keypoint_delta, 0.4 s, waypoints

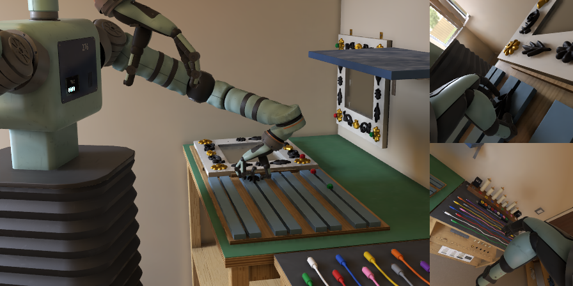R -81 101 786, 0 100 0, 98 0 -21, 81, tips 13 -10 103, 18 89 104, 3 90 105. L 92 477 1446, 0 100 0, 100 0 -8, 23, tips 13 -14 90, 14 -64 91, 5 -36 62. Base. Camera 495, -1 24 97, 100 3 0

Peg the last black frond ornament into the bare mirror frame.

R502500501499501499499501499 L500503500494500501505500500t501496500i501504501m500500500 B500499499
